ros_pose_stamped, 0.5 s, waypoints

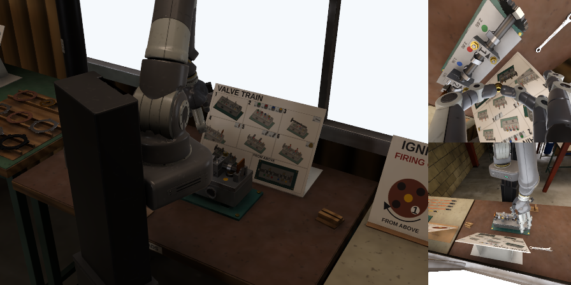R 409 304 211, 24 -3 -97, 49 86 10, 6, tips 0 -17 158, 30 98 176, 0 11 160, -30 99 175. Base. Camera -540 -968 1078, 53 68 -51, 79 -62 0
pose: {position: {x: 0.4094, y: 0.3037, z: 0.2112}, orientation: {x: 0.260, y: 0.958, z: 0.018, w: 0.121}}
gripper: {position: 0.0056}
thumb: {thumb_x: 0.0000, thumb_y: -0.0175, thumb_z: 0.1581}
index: {index_x: 0.0303, index_y: 0.0975, index_z: 0.1756}
middle: {middle_x: 0.0000, middle_y: 0.0114, middle_z: 0.1599}
ring: {ring_x: -0.0303, ring_y: 0.0989, ring_z: 0.1750}
base: {forward: 0.0000, left: 0.0000, turn_left: 0.000}

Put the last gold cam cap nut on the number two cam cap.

pose: {position: {x: 0.3734, y: 0.1754, z: 0.2162}, orientation: {x: 0.293, y: 0.948, z: 0.012, w: 0.120}}
gripper: {position: 0.0000}
thumb: {thumb_x: 0.0000, thumb_y: -0.0140, thumb_z: 0.1565}
index: {index_x: 0.0303, index_y: 0.0972, index_z: 0.1758}
middle: {middle_x: 0.0000, middle_y: 0.0063, middle_z: 0.1574}
ring: {ring_x: -0.0303, ring_y: 0.0986, ring_z: 0.1753}
